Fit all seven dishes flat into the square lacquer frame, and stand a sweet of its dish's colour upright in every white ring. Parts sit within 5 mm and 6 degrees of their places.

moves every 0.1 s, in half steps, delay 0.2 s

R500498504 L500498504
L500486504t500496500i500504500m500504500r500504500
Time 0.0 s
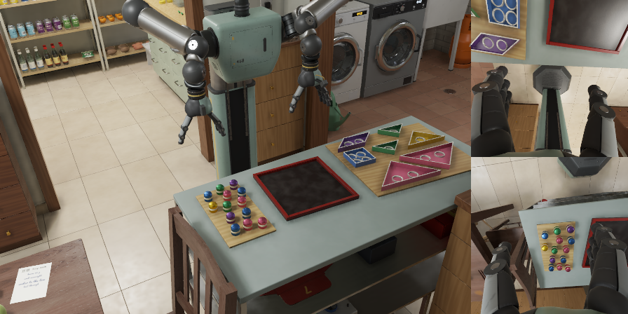C533 R456692582501600500591499541126t500425645i523574647m500574647r477574647e405598635 L557693632500600501409500458126t500576645i523426647m500426647r477426647e599600689

L500468502t500493500i500507500m500507500r500507500
L500468502t500490500i500510500m500510500r500510500
L500484504t500489500i500510500m500510500r500510500
Lt500491500i500511500m500511500r500511500
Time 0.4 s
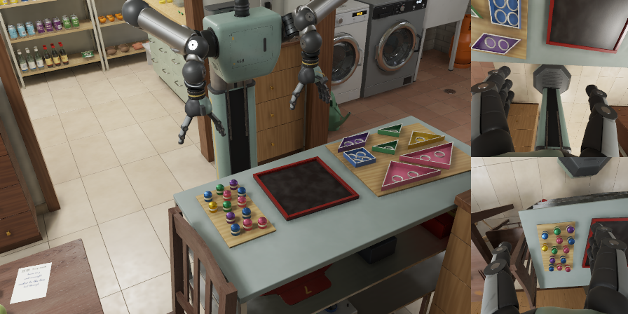C533 R455692582501600500591499541126t500425645i523574647m500574647r477574647e405598635 L557689631500600500409500458121t500571645i523432647m500432647r477432647e599598690

R502498502 Lt500492500i500511500m500511500r500511500
Lt500494500i500511500m500511500r500511500
Lt500494500i500511500m500511500r500511500
Lt500493500i500511500m500511500r500511500
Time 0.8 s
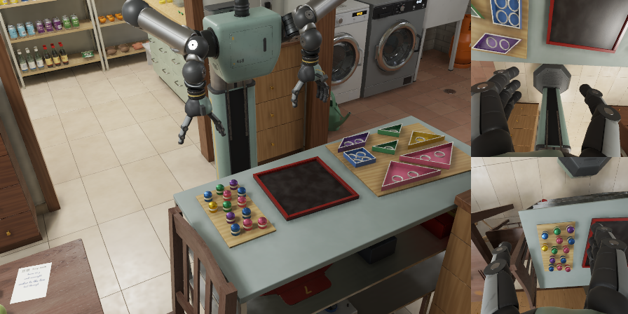C533 R456692582501600500591499541126t500425645i523574647m500574647r477574647e405598635 L557688631500600501409500458097t500560646i523445647m500445647r477445647e599597691

L503498506t500492499i500511500m500511500r500511500
L503498506t500491499i500511500m500511500r500511500
Lt500491500i500512500m500512500r500512500
Lt500490500i500512500m500512500r500512500
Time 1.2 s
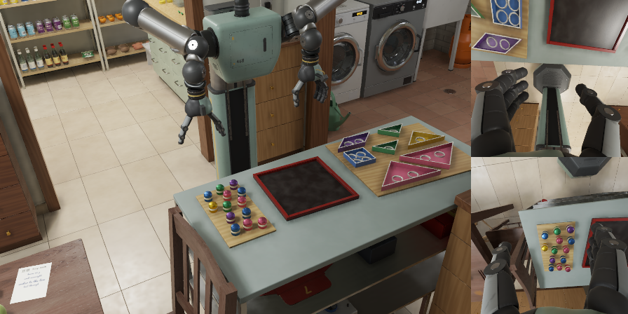C533 R455692582501600500591499541126t500425645i523574647m500574647r477574647e405598635 L557688632500600501409500458077t500553645i523458647m500458647r477458647e599597691

Lt500490500i500512500m500512500r500512500
Lt500490500i500512500m500512500r500512500
R500492502 L500494504t500490500i500512500m500512500r500512500
R500482502e506484497 L500484504t500489500i500506500m500506500r500506500e500486498
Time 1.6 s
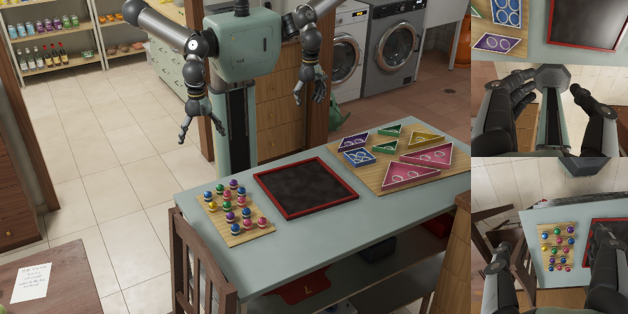C533 R456692582501600500591499541126t500425645i523574647m500574647r477574647e405598635 L557688632500600501409500458053t500542645i523472647m500472647r477472647e599597691

R500470504e504472496 L500470504t500488500i500505500m500505500r500505500e500472498
R502460504e504462496 L502462504t500488500e500462496
R500454504e506458497 L500454504t500487500e498458498
R500446504e506454499 L500448502t500492498i500505499m500505499r500505499e496456500
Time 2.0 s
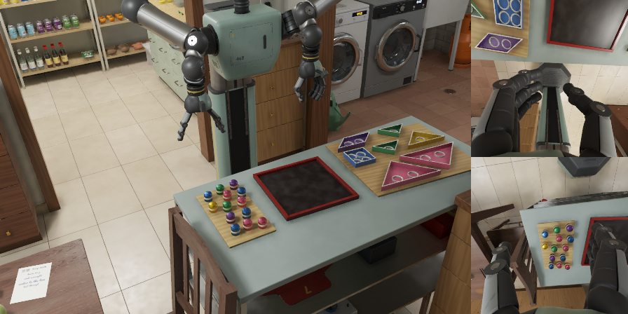C533 R455688582501600500591499541126t500425645i523574647m500574647r477574647e405594636 L557684632500600501409500458032t500531645i523481647m500481647r477481647e599594692

R500450504e506456499 L500452502t500498500i500500499m500500499r500500499e498458498
R502454502e506458497 L502454504t500498500e500460498
R502460502e506460495 L502460504t500498500i500498500m500498500r500498500e500462496
R502458502e506460495 L502460502e500462496
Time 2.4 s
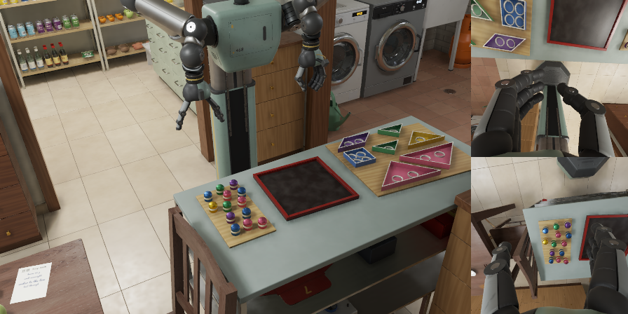C533 R455677582501600500591499541126t500425645i523574647m500574647r477574647e405585636 L557673632500600501409500458021t500522645i523483646m500483646r477483646e599584692

R500456504e504460498 L500458502e498460496
R500458504e504460498 L500460504t500499500e498460498
R500458504e506462495 L501460506e500462498
R500456504e506460495 L500456504e500462498
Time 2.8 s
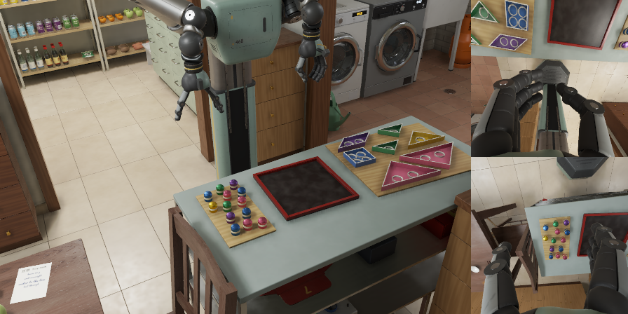C533 R456668582501600500591499541126t500425645i523574647m500574647r477574647e405576636 L557664632500600501409500458021t500520645i523482646m500482646r477482646e599575692

R502458504e506460495 L502460502e500462496
R502460504e506460495 L502462502e500462496
R500458502e506460497 L500458504e498462498
R500460502e506462497 L500460504e500462498
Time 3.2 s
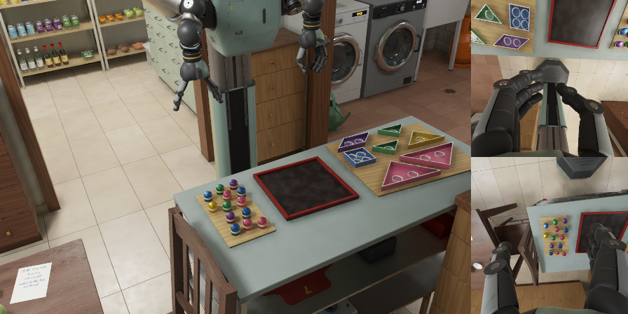C533 R456659582501600500591499541126t500425645i523574647m500574647r477574647e405567636 L557655632500600501409500458020t500520645i523482646m500482646r477482646e599566692

R500460504e506462495 L500460504e500462496
R500458504e504460496 L500458504e500462496
R502456504e506458495 L500458504e500460496
R502458504e506460495 L502460504e500460496
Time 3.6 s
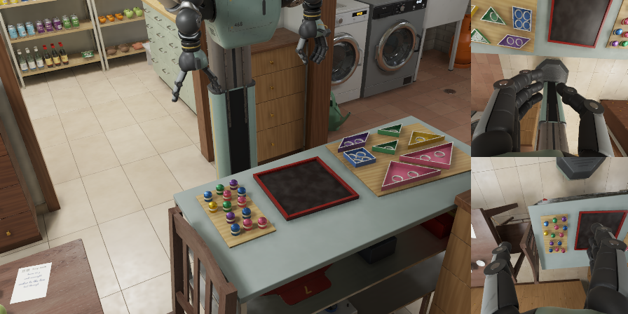C533 R455651582501600500591499541126t500425645i523574647m500574647r477574647e405558636 L557647632500600501409500458020t500520645i523482646m500482646r477482646e599558692

R500466504e505462493 L502466504e499464494
R500476504e503472494 L500476504e501474494
R500486504e503486494 L500488502e500486496
hold
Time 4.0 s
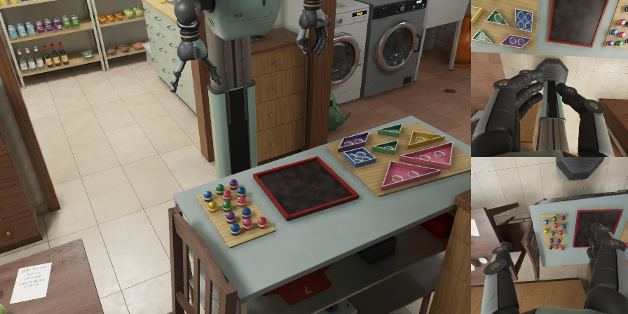C533 R455643582501600500591499541126t500425645i523574647m500574647r477574647e405549636 L557639632500600501409500458020t500520645i523482646m500482646r477482646e599549692

hold
hold
hold
hold
B501500497
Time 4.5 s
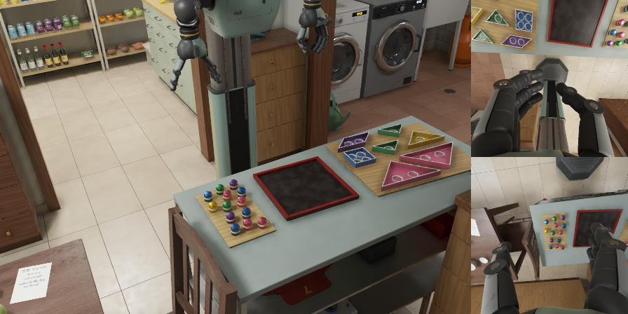C533 R455642582501600500591499541126t500425645i523574647m500574647r477574647e405548635 L557638632500600501409500458020t500520645i523482646m500482646r477482646e599547691

B503500489
B506499478
B508498467
B511498458
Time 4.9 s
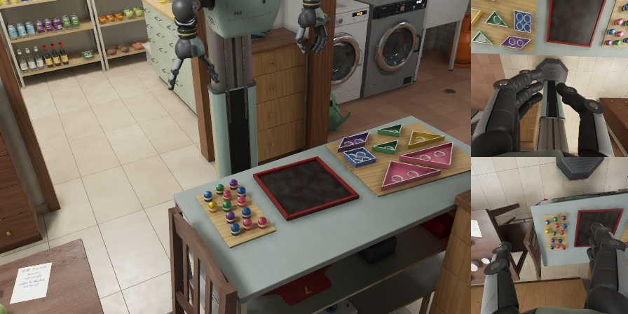C533 R453642583501600500592500539126t500425645i523574647m500574647r477574647e404548636 L555638630500600500408500460020t500520645i523482646m500482646r477482646e598547689

B513497449
B515497441
B517496433
B518496429
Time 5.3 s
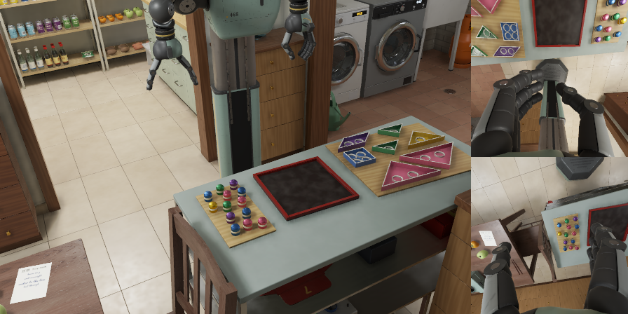C533 R433642584501600500597500526126t500425645i523574647m500574647r477574647e394548643 L541638616500600501404500473020t500520645i523482646m500482646r477482646e593547672

L500498504 B519495426
B519495422
R500498502 B519496422
B519496425
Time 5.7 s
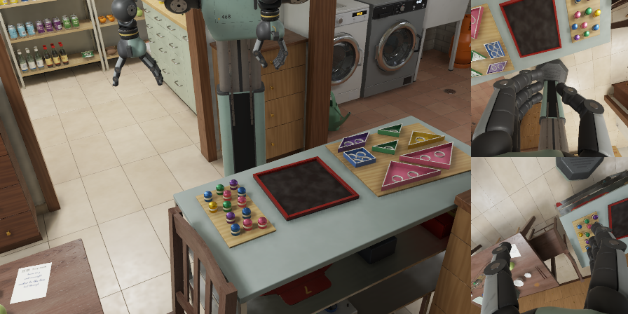C533 R402642592501600499600499504126t500425645i523574647m500574647r477574647e378548658 L515638600500600501400500496020t500520645i523482646m500482646r477482646e579547643

B519496426
B518496429
B516496436
B515497443
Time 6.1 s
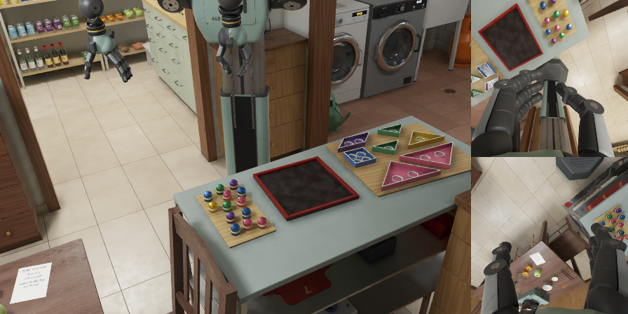C533 R374642608501600499598499481126t500425645i523574647m500574647r477574647e365548678 L485638590501600500402500519020t500520645i523482646m500482646r477482646e557547617

B512498452
B510498460
B507498471
B505499481
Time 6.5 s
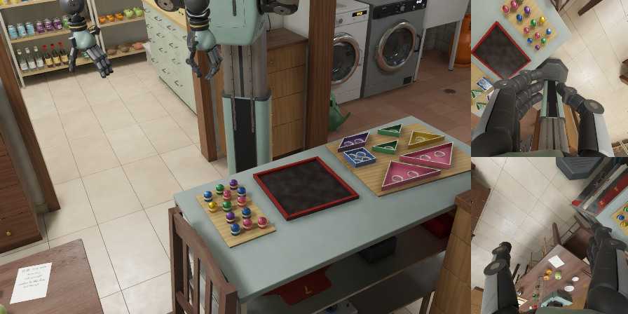C533 R355642623501600499594499465126t500425645i523574647m500574647r477574647e358548695 L462638586501600500406501535020t500520645i523482646m500482646r477482646e536547600

B502500492
hold
hold
hold
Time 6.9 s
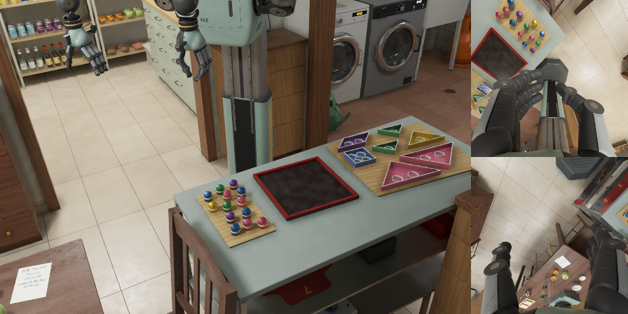C533 R351642628500600499592499460126t500425645i523574647m500574647r477574647e356547701 L456638586501600500408501539020t500520645i523482646m500482646r477482646e528547595

L500500504
L497500506
L495500509502502502500
L493502513504502504500
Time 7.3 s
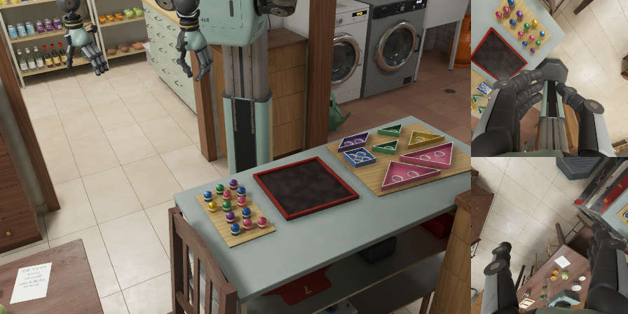C533 R351642628500600499592499460126t500425645i523574647m500574647r477574647e356548701 L456638587501600500408500539020t500520645i523482646m500482646r477482646e528547595

L494502517505502506500e498518486
L492502519507502505500e498522484
L488504521507504505500e496522486
L483504526509504507500e496524484
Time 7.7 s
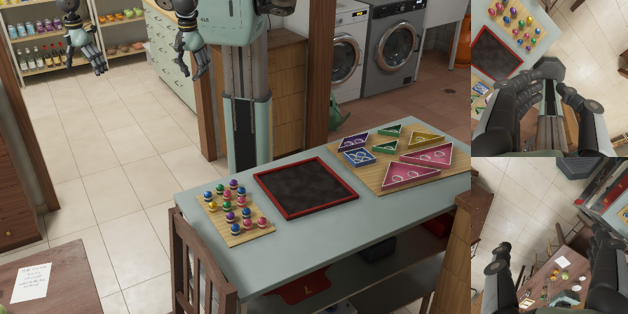C533 R351642628500600499592499460126t500425645i523574647m500574647r477574647e356547701 L453639590498600503409497540020t500520645i523482646m500482646r477482646e528549594

L481502530509504509500e498526482
L479500532511504509500e500528482
L479500532511504511500e500532482
L478500535511502511500e502536480
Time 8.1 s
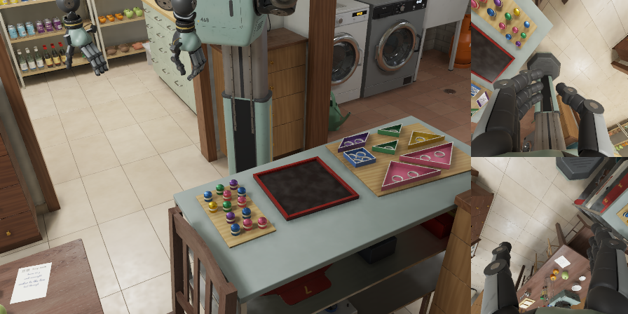C533 R351642628500600499592499460126t500425645i523574647m500574647r477574647e356547701 L449639595493599510410489543020t500520645i523482646m500482646r477482646e528553591

L478496537513502513500e502540478
L478494539515504512500e504542477
L478490539516504514500e504544479
L476488539516502516500e506550479
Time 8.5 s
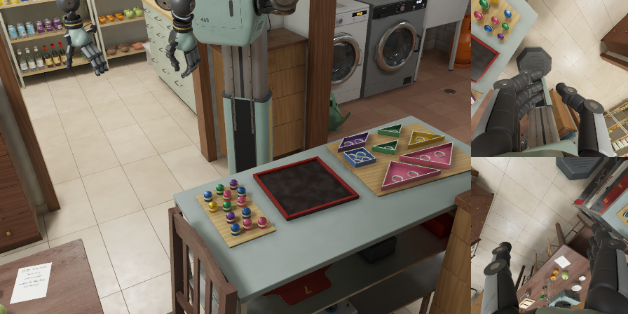C533 R351642628500600499592499460126t500425645i523574647m500574647r477574647e356547701 L443639603485597520412478543020t500520645i523482646m500482646r477482646e529561587

L478484535518500516500e510554479
L479480532518500516500e508554481
L481476530518498518500e510556483
L483472528520498520500e512560485
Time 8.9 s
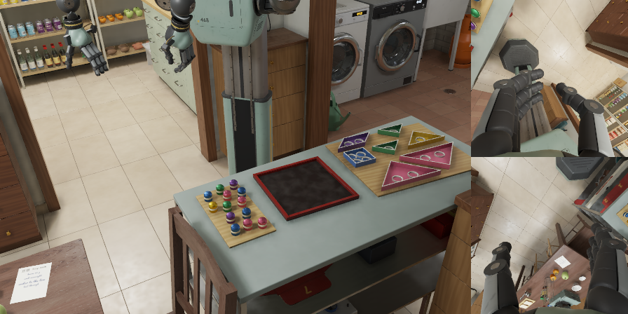C533 R351642628500600499592499460126t500425645i523574647m500574647r477574647e356548701 L437636611474591532416462540020t500520645i523482646m500482646r477482646e530571582

L485468524520496520500e516566484
L488466517520494520500e515568488
L491464511520494520500e517568490
L494460505523492522500e523570493
